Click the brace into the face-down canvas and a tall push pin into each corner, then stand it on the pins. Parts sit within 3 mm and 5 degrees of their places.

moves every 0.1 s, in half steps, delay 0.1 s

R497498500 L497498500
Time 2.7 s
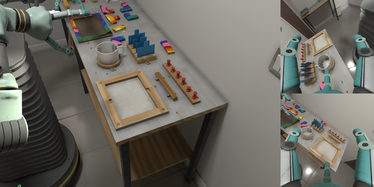C546 R445599418560548565566516427142t500418647i571541647m429541647e420616327 L426624507526545415405497469142t500582647i571459647m429459647e355638573

B501498499
B503491497
B506482495
B510472493
B513463490
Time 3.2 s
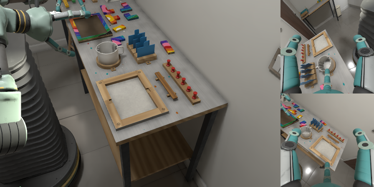C546 R449598412561548564565516426142t500418647i571541647m429541647e423616320 L431624501526545414405497470142t500582647i571459647m429459647e362638567

B515455487
B517449485
B519443484
B521439482
B522435481
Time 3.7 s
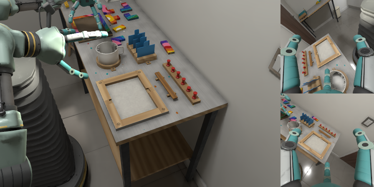C546 R466599382564548560561516423142t500418647i571541647m429541647e434616293 L453624472521545413403497475142t500582647i571459647m429459647e387638543

B523433481
B523432481
B523432481
B522434481
B521438482
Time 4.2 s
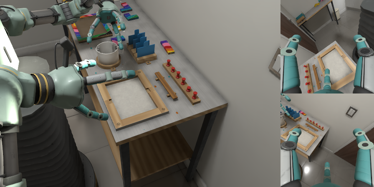C546 R485599343568548556556516419142t500418647i571541647m429541647e447616257 L478624434514545412402496482142t500582647i571459647m429459647e417638510

B519443483
B517448485
B515454487
B513462489
B511471492
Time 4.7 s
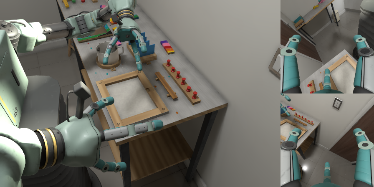C546 R497599313571548552551517416142t500418647i571541647m429541647e455615230 L495624404510545411401497487142t500582647i571459647m429459647e438638484

B508480494
B504489497
hold
hold
hold
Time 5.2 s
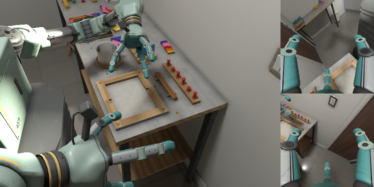C546 R499599308571548551550516415142t500418647i571541647m429541647e457615224 L498624399509545411401497488142t500582647i571459647m429459647e442638478

hold
hold
hold
hold
hold
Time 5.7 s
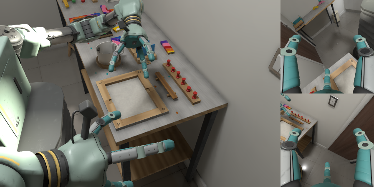C546 R499599307571548551550516415142t500418647i571541647m429541647e456616224 L498624398509545411401496488142t500582647i571459647m429459647e442638478

hold
L500500506503496506500t500492500i493504500m507504500
L502504509504492513500t500488500i489506500m511506500
L506508513506486522500t500489500i490506500m510506500
L509512516507480529500t500492500i491505500m509505500
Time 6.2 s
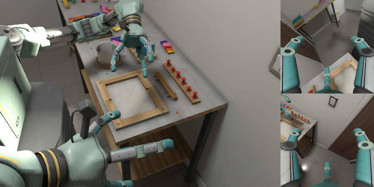C546 R499599307571548551550516415142t500418647i571541647m429541647e456616224 L499625399509547412401492485125t500571647i561465647m439465647e442637478

L512516522510476534500t500494500i490506500m510506500
L512518525511474539500t500495500i490506500m510506500
L514518528511472542500t500494500i491505500m509505500
L514518525511472542500t500493500i490506500m510506500
L516520526511472542500t500492500i490506500m510506500
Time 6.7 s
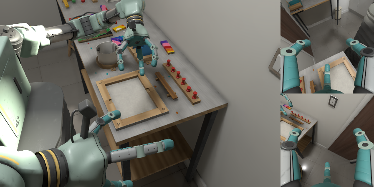C546 R499599307571548551550516415142t500418647i571541647m429541647e456616224 L502629404511555417410469468097t500561647i547473647m453473647e442634479

L514520525511472542500t500492500i490506500m510506500
L514520525511472542500t500492500i490506500m510506500
L516520526511472542500t500491500i490506500m510506500
L516518526511470542500t500492500i490506500m510506500
L516518526512470540500t500489500i495503500m505503500
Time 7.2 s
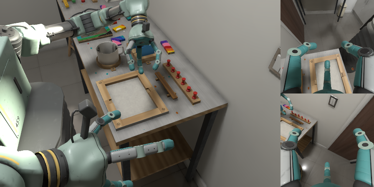C546 R499599307571548551550516415142t500418647i571541647m429541647e456616224 L505633409509563423430450450065t500548647i532482647m468482647e444630479

L514518525511466539500t500488500i496502500m504502500
L513518526511466536500t500488500
L513520526512464535500t500495499i491505498m509505498
L513518526512462535500t500484494i477513490m523513490
L514520525512462535500t500497500i501500500m499500500
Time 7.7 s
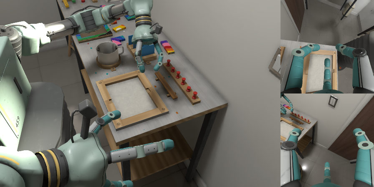C546 R499599307571548551550516415142t500418647i571541647m429541647e456616224 L508638414509571430457440433036t500531645i520488644m480488644e445627479

L516518526512462535500
L514518525512462535500i512493504m488493504
L514520525512462535500
L514520525511462533500t500501500
L514520525513462532500
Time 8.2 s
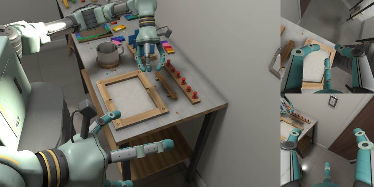C546 R499599307571548551550516415142t500418647i571541647m429541647e456616224 L511642419508578439490439421047t500531647i527484646m473484646e447624479

L516520526513462532500
L516518526514460530500
L516518526513458529500e518494487
L514518525513458526500
L514520525513456523500
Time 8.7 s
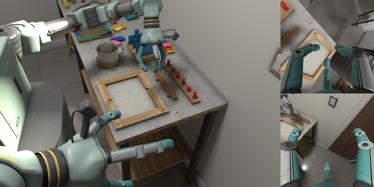C546 R499599307571548551550516415142t500418647i571541647m429541647e456616224 L515646424507585447523447418047t500532647i527484646m473484646e449622477

L514520525513456523500
L514520525513456523500
L514518525513456523500
L514518525513456523500
L516520526513454523500
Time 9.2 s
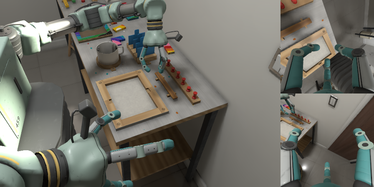C546 R499599307571548551550516415142t500418647i571541647m429541647e456616224 L518651429507590457554460426047t500532647i527484646m473484646e451621476

L516520526513454523500
L514520525513456523500
L514520525514456522500
L514520525515454519500
L514520525515452516500
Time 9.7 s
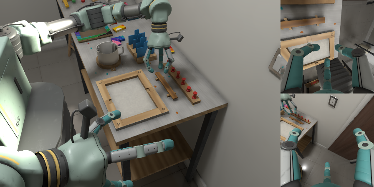C546 R499599307571548551550516415142t500418647i571541647m429541647e456616224 L521655434504594466578476443047t500532647i527484646m473484646e454619473

L514518525515452513500
L514518525514452512500
L514518525514452512500
L513518523514452512500
L513518523515450511500e515510481
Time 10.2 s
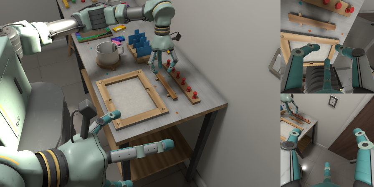C546 R499599307571548551550516415142t500418647i571541647m429541647e456616224 L525659439504597477594488469047t500532647i527484646m473484646e456619471

L510516520515450511500
L509516516514450512500
L509516516514452512500
L509520516514452512500
L513528520515452511500e520494477
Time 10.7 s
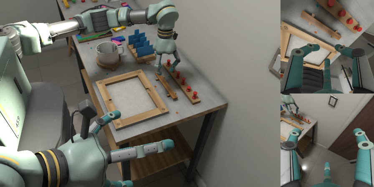C546 R499599307571548551550516415142t500418647i571541647m429541647e456616224 L527663443503599487600497501047t500532647i527484646m473484646e459620468

L516540526515452508500e517496480
L518552532515452505500e517502480
L520562534514454504500
L516562529513460502500
L512556525510468502500
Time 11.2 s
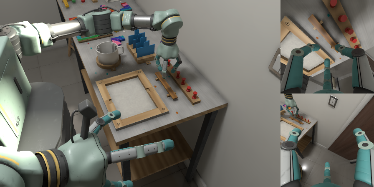C546 R499599307571548551550516415142t500418647i571541647m429541647e456616224 L531673449501600497595501531047t500532647i527484646m473484646e461621464

L506536516507480502500
hold
L500506503
hold
hold
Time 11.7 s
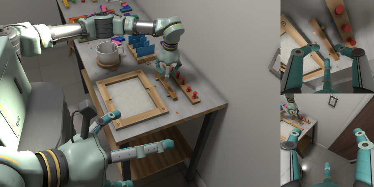C546 R499599307571548551550516415142t500418647i571541647m429541647e456616224 L532678451500600500592500539047t500532647i527484646m473484646e462623462

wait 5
L496496501
L496494501
hold
L496494501
hold
hold
hold
